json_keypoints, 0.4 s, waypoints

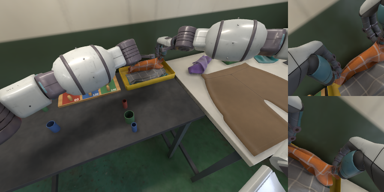R 761 -488 108, 29 -6 -96, 94 -18 30, 0, tips 22 52 153, 30 70 152, 5 63 156. L 794 -310 105, 31 -13 -94, -88 33 -34, 0, tips 23 -51 151, 34 -59 152, 6 -59 153. Head -32 49. Camera 219 -41 530, 56 -35 -75, -52 -85 0
{"right": {"points": [725.7, -481.2, 223.1, 751.2, -486.1, 105.5, 770.0, -489.6, 111.4], "thumb": [22.1, 52.1, 153.0], "index": [29.6, 70.4, 152.5], "middle": [5.1, 63.2, 155.8]}, "left": {"points": [756.8, -294.2, 218.3, 785.4, -306.8, 102.0, 803.1, -313.3, 108.8], "thumb": [22.8, -51.3, 151.0], "index": [33.5, -58.9, 152.1], "middle": [6.5, -58.9, 153.5]}, "head": [-0.550, 0.849]}

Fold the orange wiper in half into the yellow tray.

{"right": {"points": [709.8, -477.2, 208.2, 730.8, -480.5, 89.7, 749.8, -483.6, 94.8], "thumb": [25.1, 81.8, 139.2], "index": [29.1, 57.7, 147.5], "middle": [6.4, 49.8, 148.5]}, "left": {"points": [743.7, -290.1, 203.5, 766.7, -300.4, 85.7, 784.7, -307.0, 91.5], "thumb": [24.7, -72.4, 140.9], "index": [29.3, -47.1, 146.0], "middle": [6.9, -51.3, 148.8]}}
